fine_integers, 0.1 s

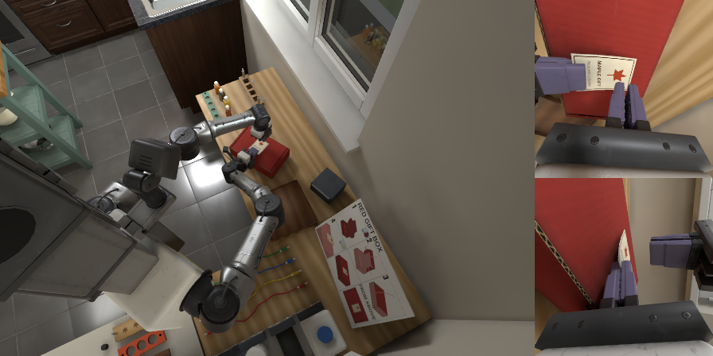R 639 112 92, 96 0 -29, 29 0 96, 0. L 706 110 129, 3 0 -100, 100 1 3, 4. Base. Camera 114 -374 1333, 33 26 -91, 57 -82 -3
63930,11156,9250,14237,14245,10614,37,70551,10985,12934,21965,22151,290,444,0,0,0

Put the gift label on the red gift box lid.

63934,11076,9261,14238,14245,10608,23,70539,10979,10256,21968,22147,298,722,20,-5,-4
